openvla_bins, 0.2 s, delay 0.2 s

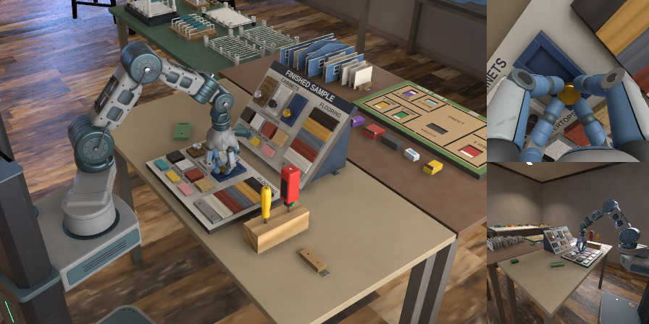R -69 16 1849, 2 81 58, -83 34 -45, 23, tips 0 -20 156, 22 0 157, 0 22 157, -20 0 157. Base. Camera 1137, -1 -82 -58

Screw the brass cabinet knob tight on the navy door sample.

128 128 128 128 128 128 47 128 124 128 131 128 128 128 132 127 123 128 128 128 128 128
